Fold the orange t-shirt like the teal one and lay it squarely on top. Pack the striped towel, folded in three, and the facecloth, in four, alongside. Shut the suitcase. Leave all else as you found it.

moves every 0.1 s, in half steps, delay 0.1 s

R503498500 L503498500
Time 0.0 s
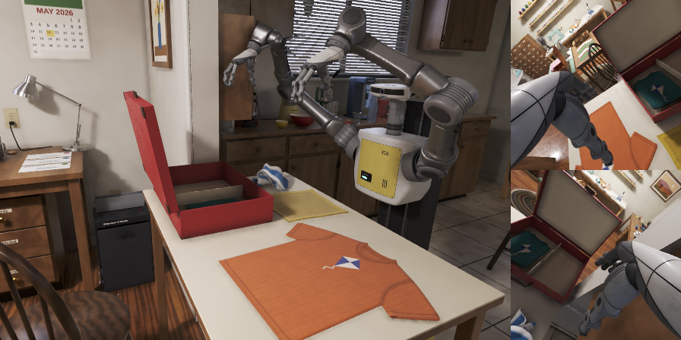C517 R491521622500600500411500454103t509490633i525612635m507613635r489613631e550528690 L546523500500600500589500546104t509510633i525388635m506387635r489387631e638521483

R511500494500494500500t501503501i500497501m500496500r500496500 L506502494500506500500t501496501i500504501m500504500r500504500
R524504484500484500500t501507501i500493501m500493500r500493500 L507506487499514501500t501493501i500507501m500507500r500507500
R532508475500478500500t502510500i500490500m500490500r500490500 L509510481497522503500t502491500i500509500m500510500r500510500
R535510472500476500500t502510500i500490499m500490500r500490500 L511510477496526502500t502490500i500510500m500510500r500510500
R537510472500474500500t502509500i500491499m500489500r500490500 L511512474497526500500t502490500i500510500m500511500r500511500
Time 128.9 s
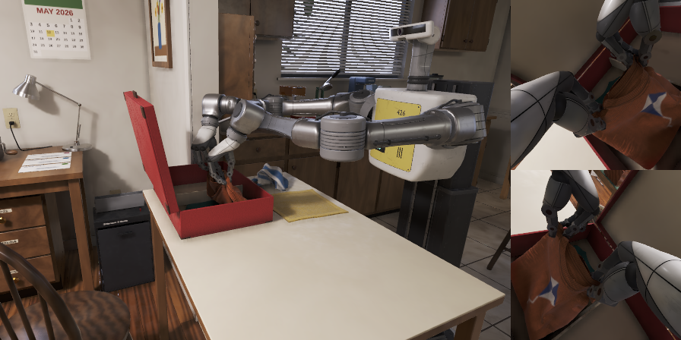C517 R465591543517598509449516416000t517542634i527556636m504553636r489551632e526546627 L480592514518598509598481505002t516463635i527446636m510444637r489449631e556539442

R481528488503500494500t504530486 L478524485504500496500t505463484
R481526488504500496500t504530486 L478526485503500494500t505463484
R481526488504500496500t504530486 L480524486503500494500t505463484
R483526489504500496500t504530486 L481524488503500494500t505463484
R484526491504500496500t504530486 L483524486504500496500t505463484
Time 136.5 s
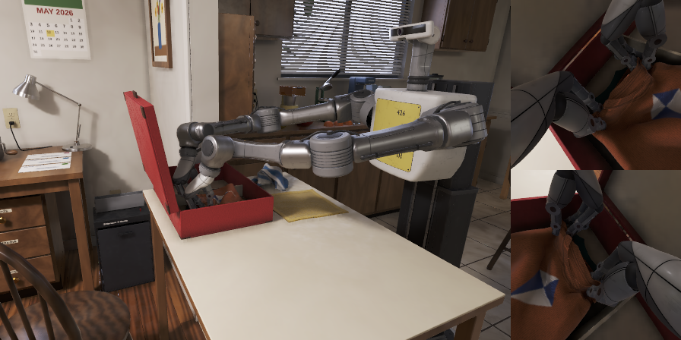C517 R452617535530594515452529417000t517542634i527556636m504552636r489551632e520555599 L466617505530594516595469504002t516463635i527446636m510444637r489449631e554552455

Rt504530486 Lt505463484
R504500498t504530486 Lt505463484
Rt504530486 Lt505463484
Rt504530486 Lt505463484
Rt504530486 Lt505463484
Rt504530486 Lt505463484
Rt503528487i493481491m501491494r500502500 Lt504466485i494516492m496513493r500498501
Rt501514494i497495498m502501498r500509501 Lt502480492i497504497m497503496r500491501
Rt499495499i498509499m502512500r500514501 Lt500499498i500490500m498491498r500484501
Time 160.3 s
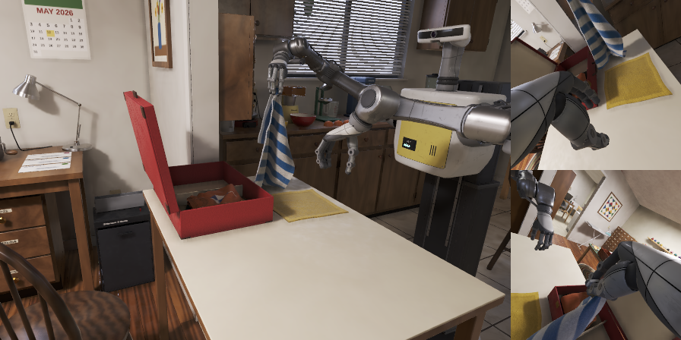C517 R527524581491593463477462410000t517545635i527555636m502553636r489549631e597508680 L568573494500600500568500427060t512487635i525411635m507411636r489411632e639528405

R512468484493496502500t505535483e486506495
R508480491496498502500t505535483
Rt505535483
Rt505535483
Rt505535483
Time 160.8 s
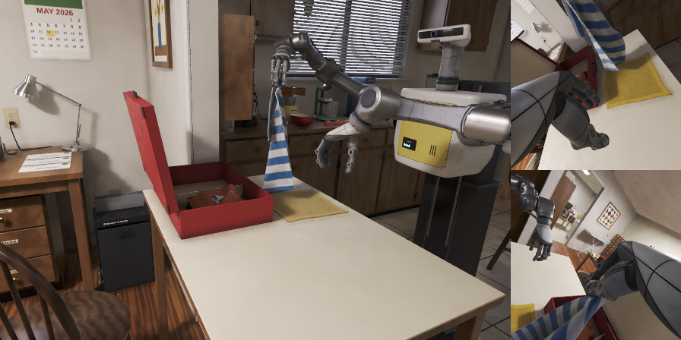C517 R529518578491591459480458411000t517545635i527555636m502553636r489549631e596508680 L568573494500600500568500427060t512487635i525411635m507411636r489411632e639528405

Rt505535483
Rt505535483
Rt505535483
Rt505535483
Rt505535483
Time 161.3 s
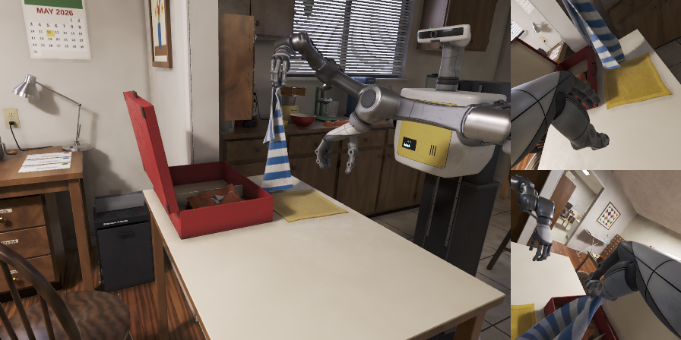C517 R529518578491591459480458412000t517545635i527555636m502553636r489549631e596508680 L568573494500600500568500427060t512487635i525411635m507411636r489411632e639528405

Rt505535483
Rt505535483
Rt505535483
Rt505535483
Rt505535483
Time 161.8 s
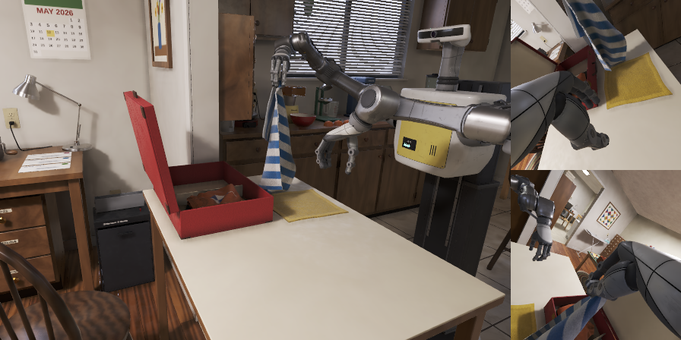C517 R529518578491591459480458412000t517545635i527555636m502553636r489549631e596508680 L568573494500600500568500427060t512487635i525411635m507411636r489411632e639528405

Rt505535483
Rt505535483
Rt505535483
Rt505535483
Rt505535483
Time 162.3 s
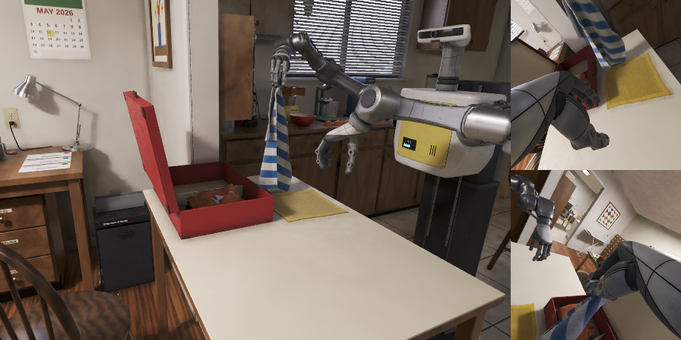C517 R529518578491591459480458412000t517545635i527555636m502553636r489549631e596508680 L568573494500600500568500427060t512487635i525411635m507411636r489411632e639528405

Rt505535483
Rt505535483
Rt505535483
Rt505535483
Rt505535483
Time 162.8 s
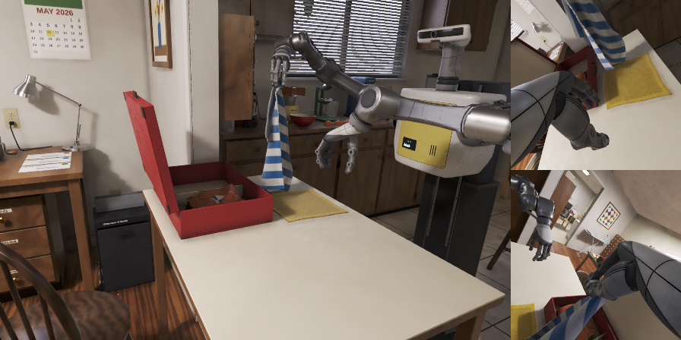C517 R529518578491591459480458412000t517545635i527555636m502553636r489549631e596508680 L568573494500600500568500427060t512487635i525411635m507411636r489411632e639528405

Rt505535483
Rt505535483
Rt505535483
Rt505535483
Rt505535483
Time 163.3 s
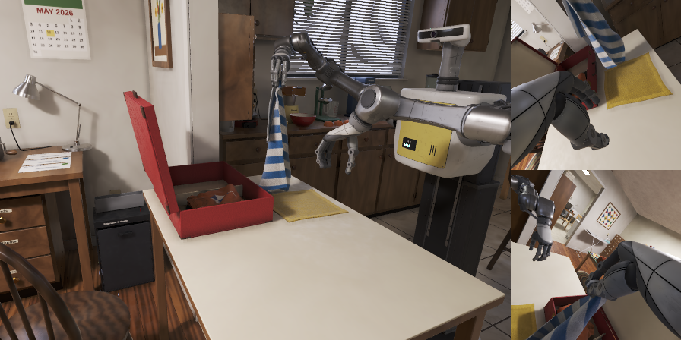C517 R529518578491591459480458412000t517545635i527555636m502553636r489549631e596508680 L568573494500600500568500427060t512487635i525411635m507411636r489411632e639528405

Rt505535483
Rt505535483
Rt505535483
Rt505535483
Rt505535483
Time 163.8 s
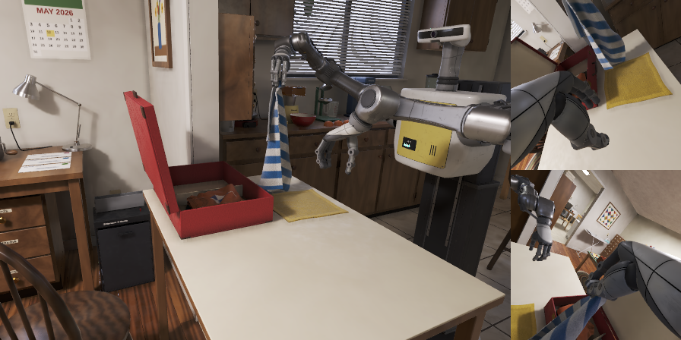C517 R529518578491591459480458412000t517545635i527555636m502553636r489549631e596508680 L568573494500600500568500427060t512487635i525411635m507411636r489411632e639528405

Rt505535483
Rt505535483
Rt505535483
Rt505535483
Rt505535483
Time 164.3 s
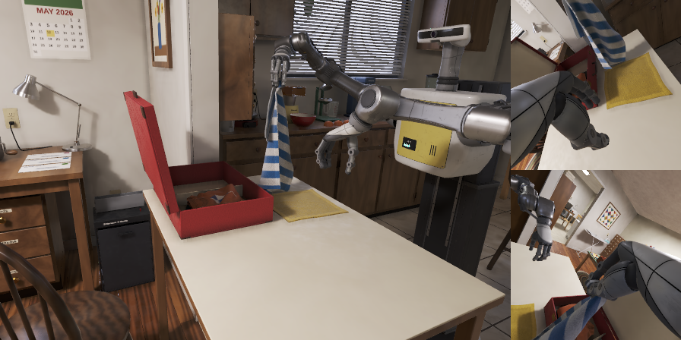C517 R529518578491591459480458412000t517545635i527555636m502553636r489549631e596508680 L568573494500600500568500427060t512487635i525411635m507411636r489411632e639528405

Rt505535483
Rt505535483
Rt505535483
Rt505535483
Rt505535483
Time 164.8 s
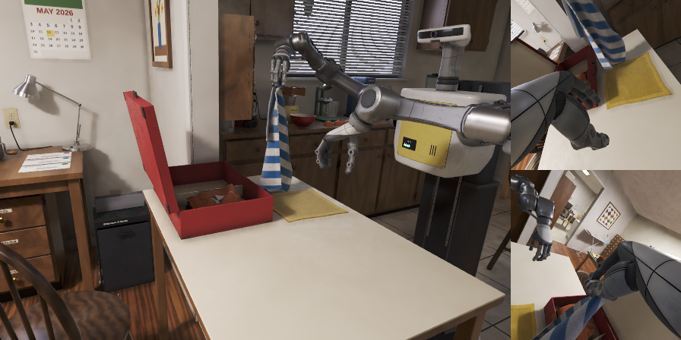C517 R529518578491591459480458412000t517545635i527555636m502553636r489549631e596508680 L568573494500600500568500427060t512487635i525411635m507411636r489411632e639528405

Rt505535483
R503496497t505535483 Lr500499500
R504488496500498500500t505535483 L500492494504496498500t500502500i500498500m500498500r500497500
R504480493500494500500t505535483 L496486493511490497500
R504476490500494500500t505535483 L494482492515488495500
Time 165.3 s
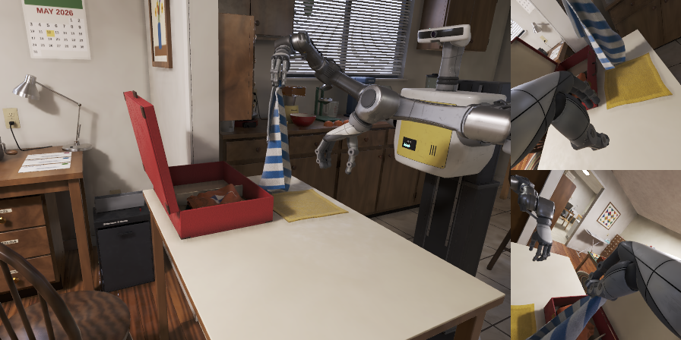C517 R529517578491591459481458411000t517545635i527555636m502553636r489549631e595508679 L568572494500600501569500427060t512487634i525411635m507411636r489410632e639528405

R503474489500494500500t505535483 L494482492517486494500
R504472490500492500500t505535483 L491480489518484495500
R505472486500492500500t505535483 L491476489518484495500
R505474483500492500500t505535483 L493476487520482494500
R505476483500490500500t505535483 L491476489521480495500
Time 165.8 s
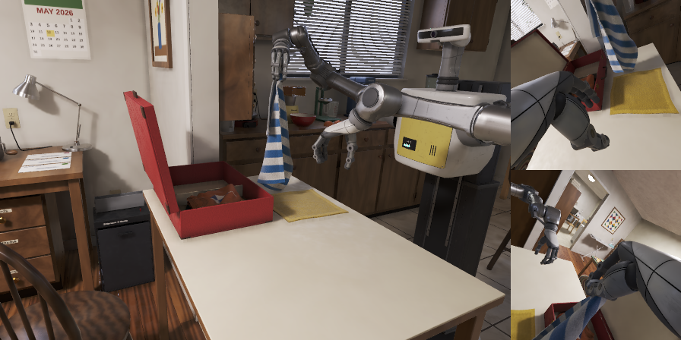C517 R529510575494591458486458410000t517545635i527555636m502553636r489549631e589510676 L566567492504599517578507438063t512488634i525410635m507409636r489409632e643528403

R505480480500490500500t505535483 L490476488521480495500
R507484479500490500500t505535483 L490474488522480494500
R505488477500488500500t504535483 L490472488524480492500
R505490474499486501500t504535483 L490472488524478492500
R506494473499486501500t504535483 L491472486524478492500
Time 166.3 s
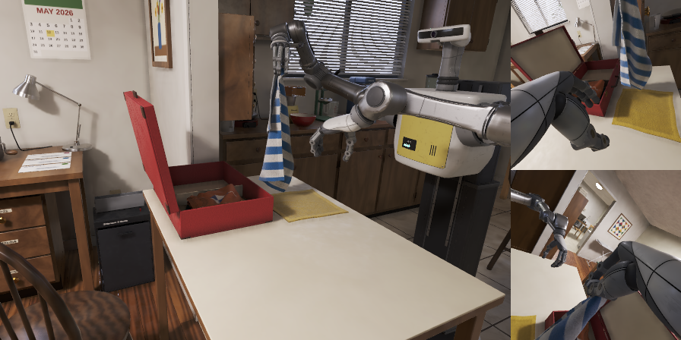C517 R530506570498591458495458410000t517545635i527555636m502553636r489549631e580513671 L562560490505593537588513455063t512488634i525410635m507409636r489409632e648529401

R506494470500486500500t504535483 L491472486525478494500
R508492469501486501500t504535483 L490474488525478494500
R508494466501486501500t504535483 L490474488524478492500
R509494464500486500500t504535483e465504464 L490474488524478492500e514498497
R508496463500486500500t504535483e466502463 L491474489525478494500
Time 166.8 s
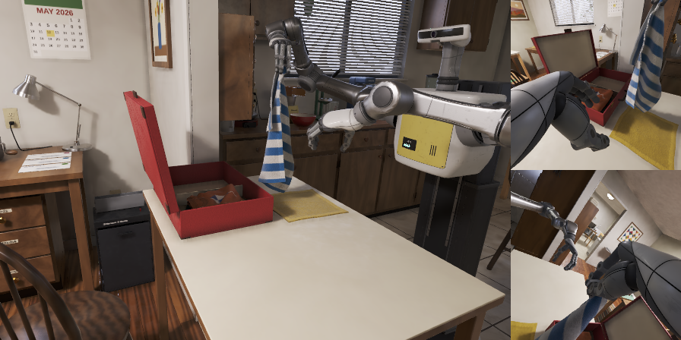C517 R531505562503591458507458410000t517545635i527555636m502552636r489549631e571515663 L559553487502582557596514477063t512488634i525410635m507409636r489409632e653530399

R510494463500486500500t504535483 L491474489524478495500
R509496462500486500500t504535483 L491474489522480494500
R509496462500486500500t504535483 L493476490521480492500
R508498463500488500500t504535483 L493478490521480492500
R510496463499490501500t504535483 L493478493521482495500
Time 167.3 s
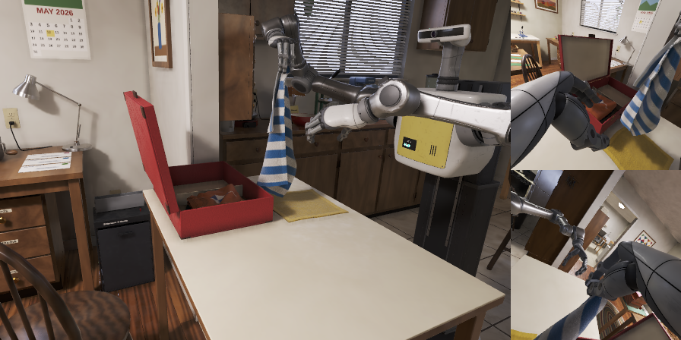C517 R533504552509591459519458411000t518545635i527555636m502552636r489549631e563516654 L555546485494568573600510499063t512488634i525410635m507409636r489409632e657530398

R510496463499490501500t504535483 L494478494520484497500
R510496466500490500500t504535483 L496480493518484495500
R508498469500490500500t504535483 L496482493517484494500
R506498470500490500500t504535483 L494482494515486495500
R506498473500492500500t504535483e485498469 L496484496513488498500
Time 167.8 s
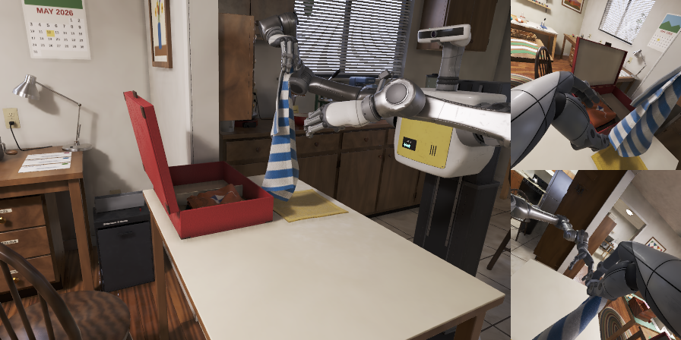C517 R534504542512591460527458413000t518545635i527555636m502552636r489549631e557517645 L553540483485555582599503516063t512488634i525410635m507409636r489409632e659532397

R507498484t504535483 L500490497507494498500
Rt504535483 L503496500
Rt504535483
Rt504535483
Rt504535483
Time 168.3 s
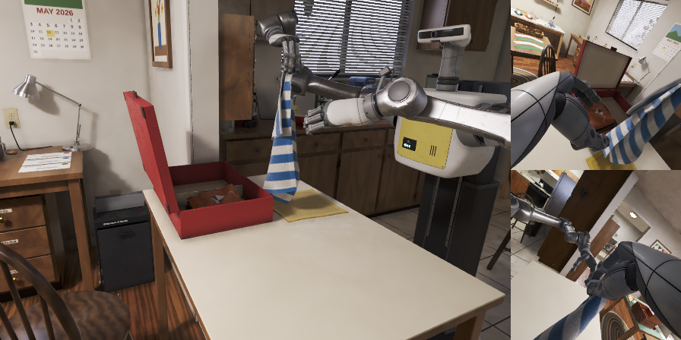C517 R535504539514591460530458414000t518545635i527555636m502552636r489549631e556516641 L552538483481550585598500521063t512488634i525410635m507409636r489409632e659533397

Rt504535483
R503498500t504535483 L501500501
Rt504535483
Rt504535483
Rt504535483
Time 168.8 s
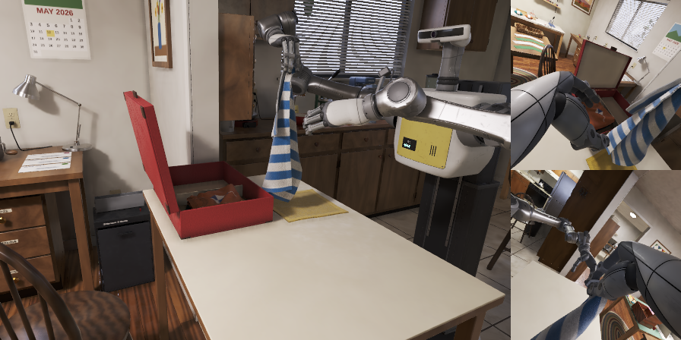C517 R535504539514591460530458414000t518545635i527555636m502552636r489549631e556516641 L551538483481550584598500521063t512488634i525410635m507409636r489409632e659533397

Rt504535483
Rt504535483
Rt504535483
Rt504535483
Rt504535483
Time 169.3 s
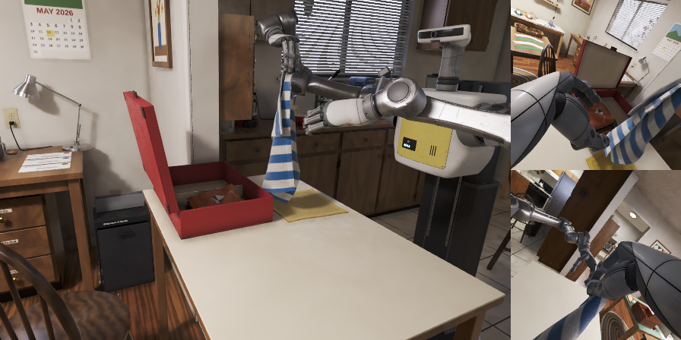C517 R535504539514591460530458414000t518545635i527555636m502552636r489549631e556516641 L551538483481550584598500521063t512488634i525410635m507409636r489409632e659533397

Rt504535483
Rt504535483
Rt504535483
Rt504535483
Rt504535483
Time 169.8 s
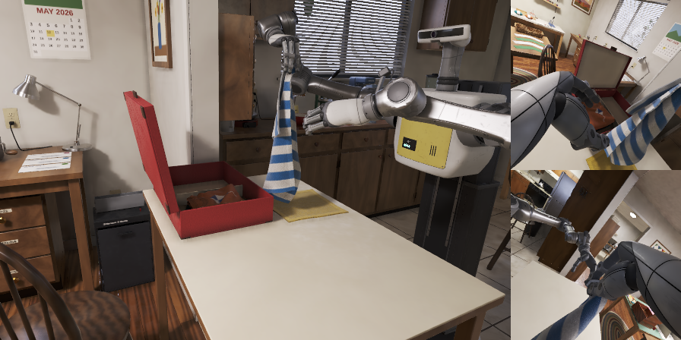C517 R535504539514591460530458414000t518545635i527555636m502552636r489549631e556516641 L551538483481550584598500521063t512488634i525410635m507409636r489409632e659533397

Rt504535483
Rt504535483
Rt504535483
Rt504535483
Rt504535483
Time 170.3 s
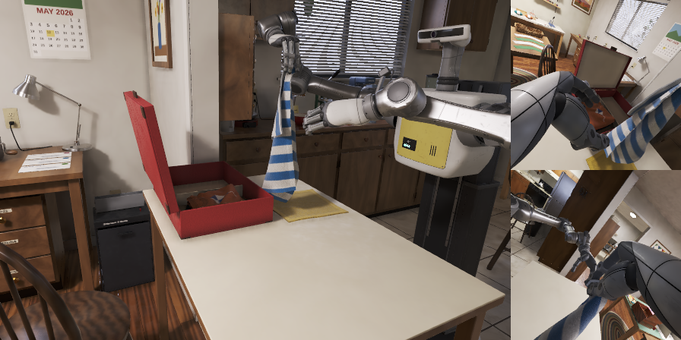C517 R535504539514591460530458414000t518545635i527555636m502552636r489549631e556516641 L551538483481550584598500521063t512488634i525410635m507409636r489409632e659533397

Rt504535483
Rt504535483
Rt504535483
Rt504535483
Rt504535483
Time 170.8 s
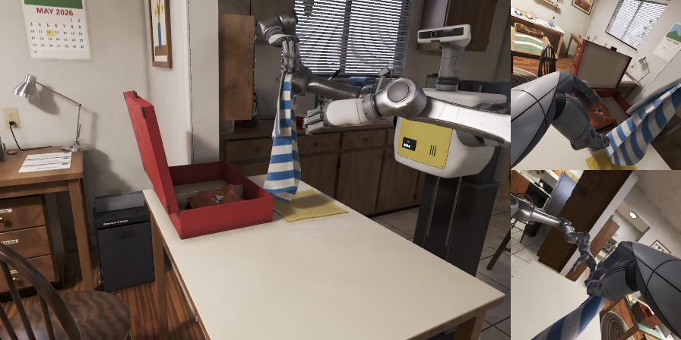C517 R535504539514591460530458414000t518545635i527555636m502552636r489549631e556516641 L551538483481550584598500521063t512488634i525410635m507409636r489409632e659533397

Rt504535483
Rt504535483
Rt504535483
Rt504535483
Rt504535483
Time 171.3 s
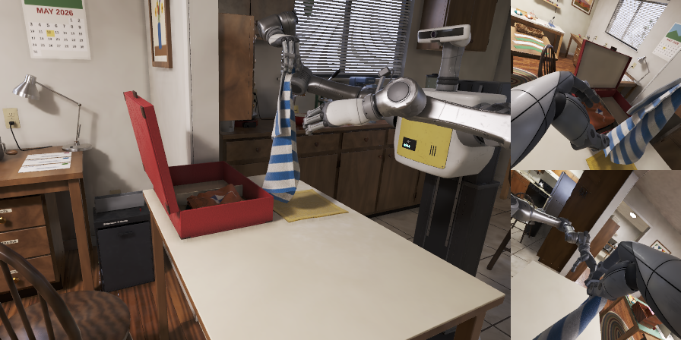C517 R535504539514591460530458414000t518545635i527555636m502552636r489549631e556516641 L551538483481550584598500521063t512488634i525410635m507409636r489409632e659533397

Rt504535483
Rt504535483
Rt504535483
Rt504535483
Rt504535483
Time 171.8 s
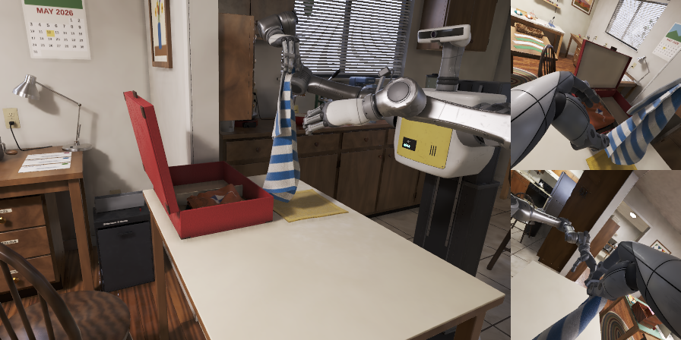C517 R535504539514591460530458414000t518545635i527555636m502552636r489549631e556516641 L551538483481550584598500521063t512488634i525410635m507409636r489409632e659533397

Rt504535483 L499500504t500499500i500502500m500502500r500502500
Rt504535483 L488500513t501496500i500506500m500506500r500505500
Rt504535483 L477500522503502500500t501492500i500509500m500509500r500508500
Rt504535483 L470502529503504500500t502490500i500505500m500505500r500510500
Rt504535483 L466502533503504500500t501496500i500505500m500506500r500505500
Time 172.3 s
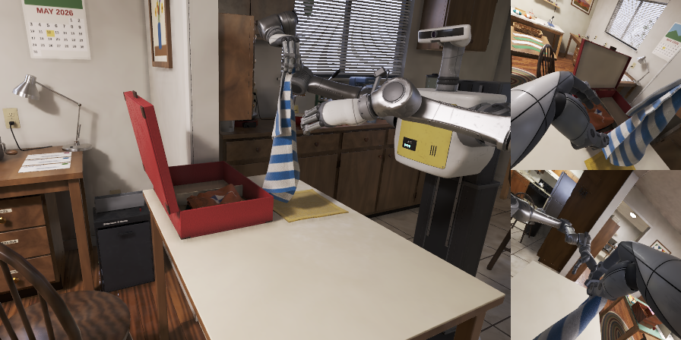C517 R535504539514591460530458414000t518545635i527555636m502552636r489549631e556516641 L549538485482550585598500521054t513485635i525415635m507415636r489413632e655534398

Rt504535483 L463502536503504503500t501497500i500504500m500504500r500504500
Rt504535483 L461502538503504503500t500497499i500503500m500502499e443512523
Rt504535483 L463506539504506501500t501487498i500507499m500504499
Rt504535483 L463506542504506501500t500499500i500501500m500501500
Rt504535483 L464508543504506501500t500494499i500504499m500503500
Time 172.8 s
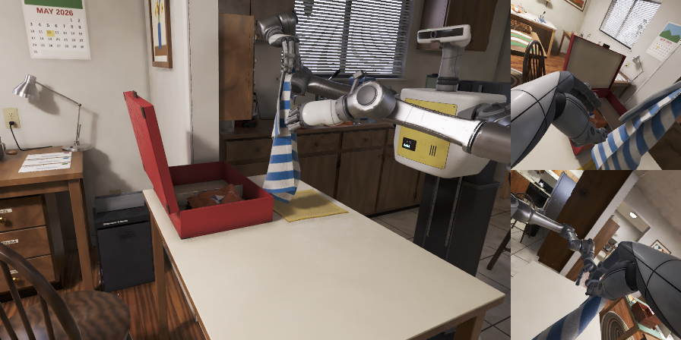C517 R535504539514591460530458414000t518545635i527555636m502552636r489549631e556516641 L538540495486547587599500516038t514475634i525422635m507421635r489420632e641538404

Rt504535483 L466506542504506501500t499505501i500497501m500499501
Rt504535483 L469508542504506501500m500499500
Rt504535483 L471508542504506501500
Rt504535483 L478510540504504501500
Rt504535483 L481510537503502500500
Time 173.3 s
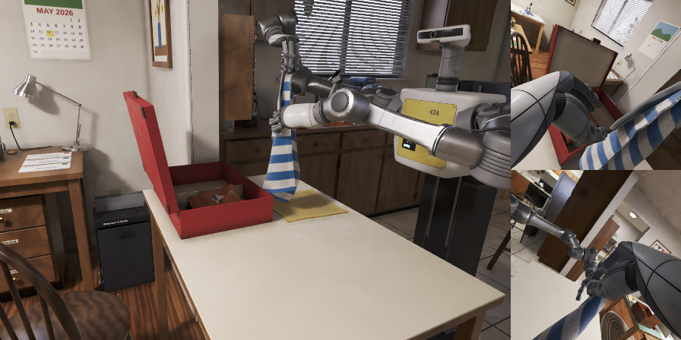C517 R535504539514591460530458414000t518545635i527555636m502552636r489549631e556516641 L529542506492544590600500509039t514476634i525421636m507421635r489421632e628542411

Rt504535483 L485512536
Rt504535483 L491512536
Rt504535483 L495512534
Rt504535483 L498512531
Rt504535483 L502512530
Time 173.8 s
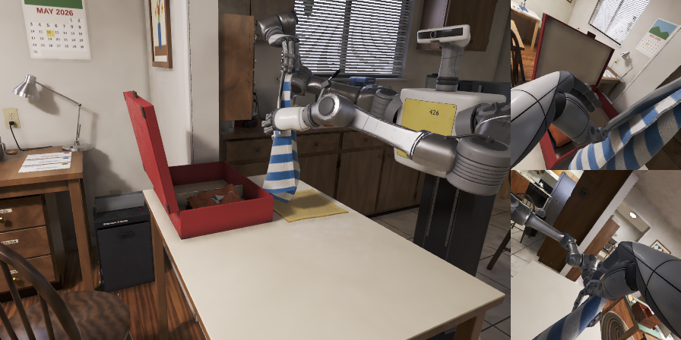C517 R535504539514591460530458414000t518545635i527555636m502552636r489549631e556516641 L525546516493543590600500508039t514477634i525421636m507421635r489421632e621547417

Rt504535483 L504512528
Rt504535483 L505510524e488510513
Rt504535483 L508510521
Rt504535483 L509510517
Rt504535483 L509508514
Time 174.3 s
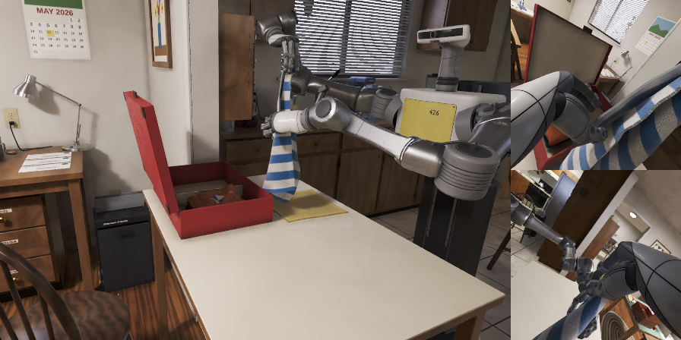C517 R535504539514591460530458414000t518545635i527555636m502552636r489549631e556516641 L525549523493543590600500508039t514477634i525421636m507421635r489421632e618551421

Rt504535483
Rt504535483 L506500503
Rt504535483
Rt504535483
Rt504535483
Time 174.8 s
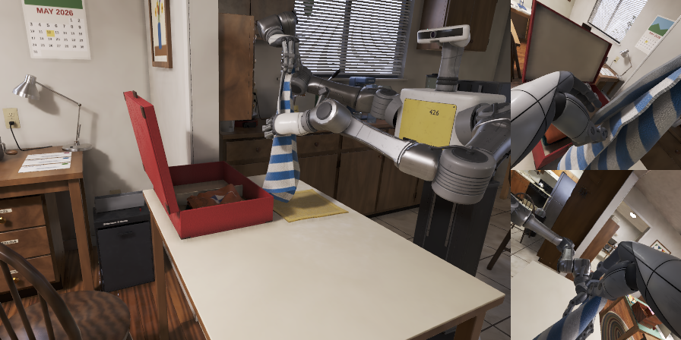C517 R535504539514591460530458414000t518545635i527555636m502552636r489549631e556516641 L526551525493542590600500508039t514477634i525421636m507421635r489421632e617554422

Rt504535483
Rt504535483
Rt504535483 L504496498
Rt504535483
Rt504535483
Rt504535483
Rt504535483 Lt500499499i500502499r500501500
Rt504535483 Lt501495500i500506500m500504500r500505500
Rt504535483 Lt501495500i500506500m500505500r500506500
Rt504535483 Li500505500r500506500
Rt504535483 Lt501496500i500506500m500505500r500506500
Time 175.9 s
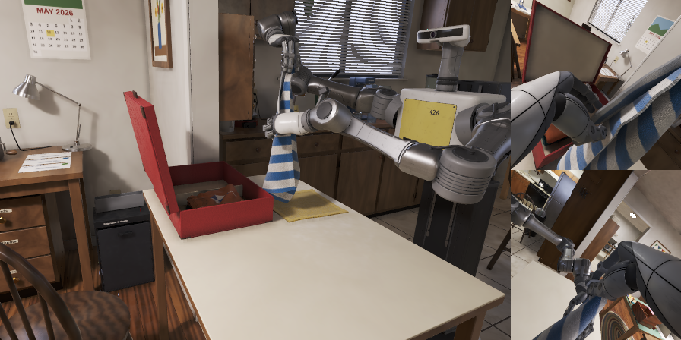C517 R535504539514591460530458414000t518545635i527555636m502552636r489549631e556516641 L526550525493542590600500508032t515473634i525426636m507425635r489425632e617553422

Rt504535483 Lt501496500i500506500m500505500r500506500
Rt504535483 Lt501496500i500506500m500505500r500506500
Rt504535483 Lt501496500i500506500m500505500r500506500
Rt504535483 Lt501496500i500506500m500505500r500506499
Rt504535483 Lt501496500i500506500m500505500r500506499
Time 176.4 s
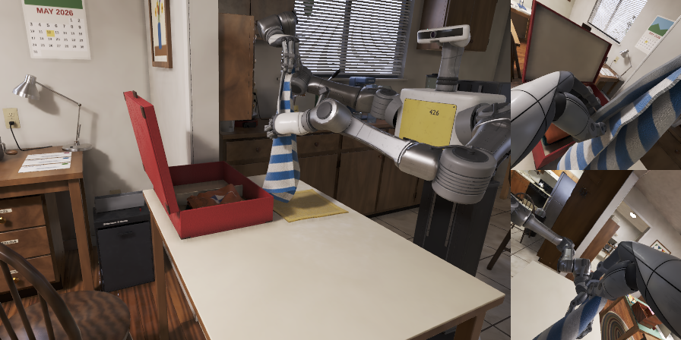C517 R535504539514591460530458414000t518545635i527555636m502552636r489549631e556516641 L526550525493542590600500508018t516467634i525435636m506432635r489434632e617553422

Rt504535483 Lt501496500i500506499m500505500r500506500
Rt504535483 Lt501496500i500506499m500505500
Rt504535483 Lt501496500i500506500m500505500r500505500
Rt504535483 Lt501496500m500505500r500506500
Rt504535483 Lt501495500i500506499m500505500r500506500
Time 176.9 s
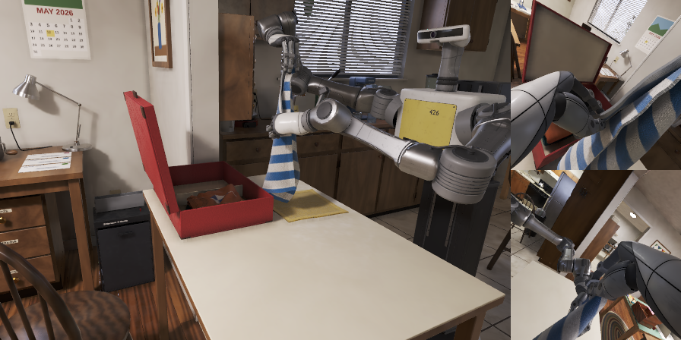C517 R535504539514591460530458414000t518545635i527555636m502552636r489549631e556516641 L526550525493542590600500508004t517461634i525444636m506440635r489443632e617553422

Rt504535483 Lt501494500m500505500
Rt504535483 Lt501495500m500506500
Rt504535483 Lt501495499m500502499
Rt504535483 Lt502482494i496511496m499506497
Rt504535483 Lt504470488i495516493m499510495
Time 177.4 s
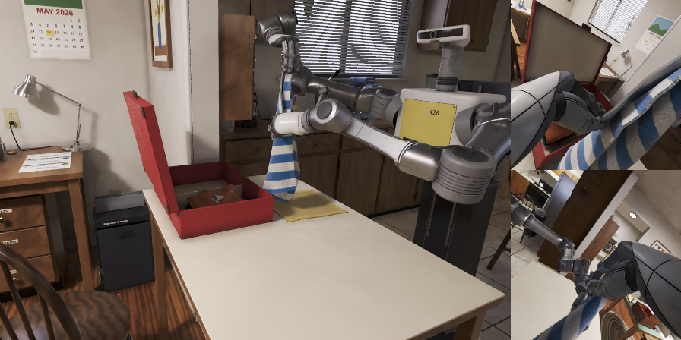C517 R535504539514591460530458414000t518545635i527555636m502552636r489549631e556516641 L526550525493542590600500508000t516461636i526445636m507444637r489448632e617553422

Rt504535483 Lt505463483i494520490m499512493
Rt504535483 Lt505464484m499511494
Rt504535483 Lt504465484i492518491
Rt504535483 Lt504467484i493520490
Rt504535483 Lt504467484
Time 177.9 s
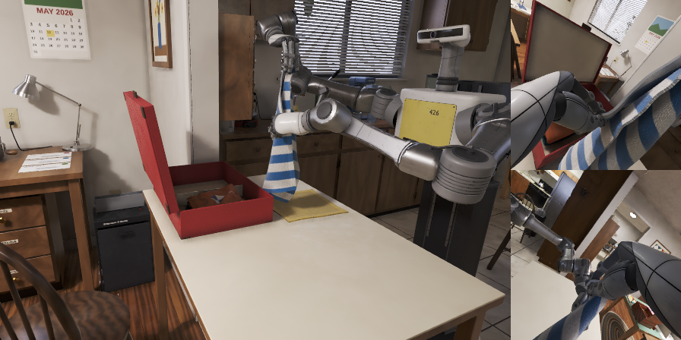C517 R535504539514591460530458414000t518545635i527555636m502552636r489549631e556516641 L526550525493542590600500508000t517457635i526445636m504446636r489448632e617553422

Rt504535483 Lt504467484
Rt504535483 Lt504467484
Rt504535483 Lt504467484
Rt504535483 Lt504467484
Rt504535483 Lt504467484
Rt504535483 Lt504467484
Rt504535483 Lt504467484
Rt504535483 Lt504467484
Rt504535483 Lt504467484
Rt504535483 Lt504467484
Rt504535483 Lt504467484
Rt504535483 Lt504467484
Rt504535483 Lt504467484
Rt504535483 Lt504467484
Rt504535483 Lt504467484
R507498496t504535483 L506500497t504467484
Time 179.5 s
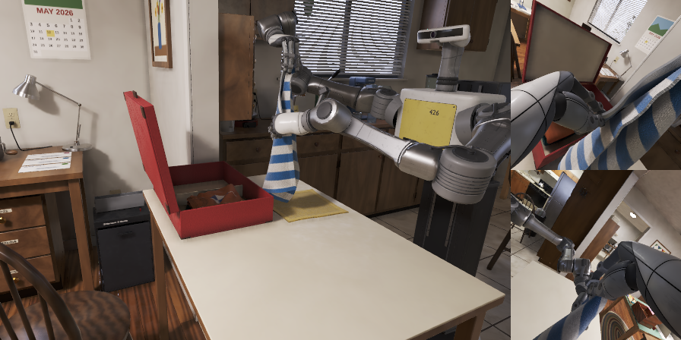C517 R535504539514591460530458414000t518545635i527555636m502552636r489549631e556516641 L526550525493542590600500508000t517457635i527445636m504446635r489448632e617553422

R511500491500498500500t504535483 L511502491t504467484
R515502487501498501500t504535483 L515502487t504467484
R517504485501498501500t504535483 L517502485t504467484
R518504484501498501500t504535483 L517504485t504467484
R518504484t504535483 L517506485499502501500t504467484
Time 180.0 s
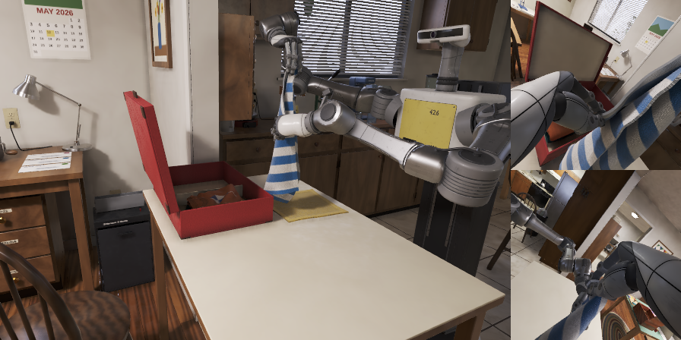C517 R537505537514591461531459414000t518545635i527555636m502552636r489549631e555516640 L528551523492542590600500508000t517457635i527445636m504446635r489448632e620554420

R519504483501498501500t504535483 L514502483496504504500t504467484
R519506483t504535483 L507496479490506510500t504467484
R522506482501498501500t504535483 L502492474486510512500t504467484
R522506482503498500500t504535483 L501490473485512513500t504467484
R522506482503498500500t504535483 L499488472483512515500t504467484
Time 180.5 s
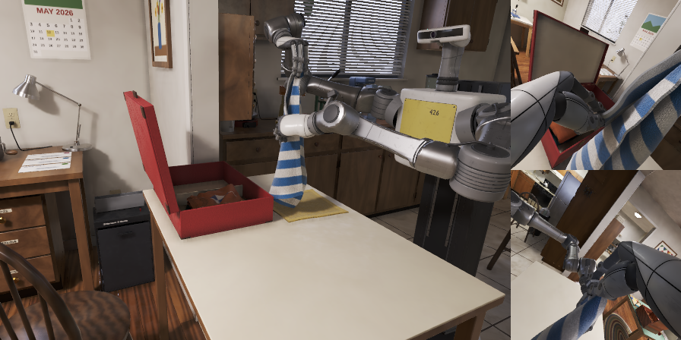C517 R542507532514592463533460414000t518545635i527555636m502552636r489549631e554516639 L530552517495549587600507502000t517457635i527445636m504446635r489448632e623550416

R522506480501498501500t504535483e495494487 L498488473482510516500t504467484
R522506480503498503500t504535483 L498484473482512516500t504467484
R525506480t504535483 L496484472479512516500t504467484
R525506480501498501500t504535483 L496482472479512516500t504467484
R522506480501496501500t504535483 L496482472479512516500t504467484
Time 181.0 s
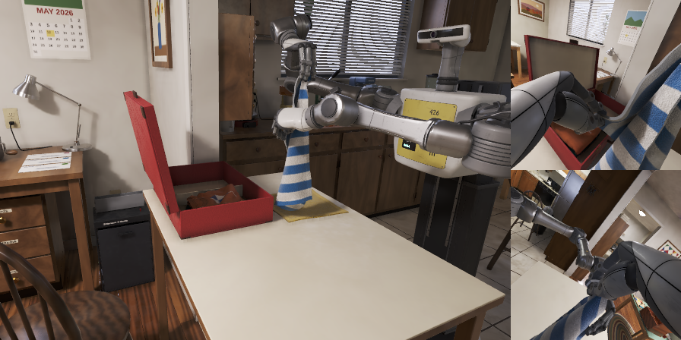C517 R547509527513593465534463414000t518545635i527555636m502552636r489549631e554515636 L528549509495562578597521489000t517457635i527445636m504446635r489448632e625537413

R522506480t504535483 L494478472479514519500t504467484
R522506480503498500500t504535483 L495476473479514519500t504467484
R524506481504498501500t504535483 L495474473478514518500t504467484
R524506481503498503500t504535483 L494472475478514518500t504467484
R522506482503498503500t504535483 L495470476478514518500t504467484e493482507
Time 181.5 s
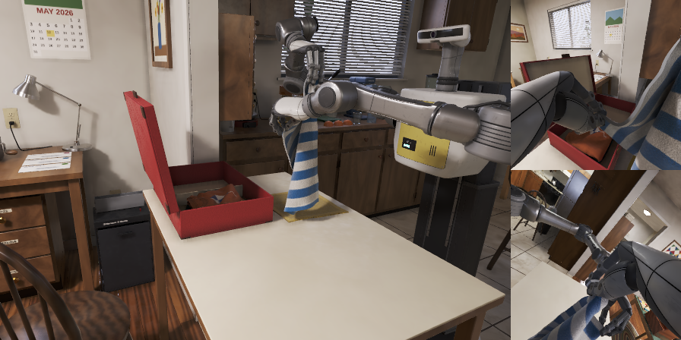C517 R553511521513594468537465414000t518545635i527555636m502552636r489549631e552515632 L526544501493575566590533472000t517457635i527445636m504446635r489448632e626530413

R521506484501496501500t504535483 L495470476479514519500t504467484
R519506483501496501500t504535483 L495468479479514519500t504467484
R519504483501498501500t504535483 L495468482478514518500t504467484
R519504483504498501500t504535483 L497466480478512518500t504467484
R519504485t504535483e495492482 L498466484481512517500t504467484
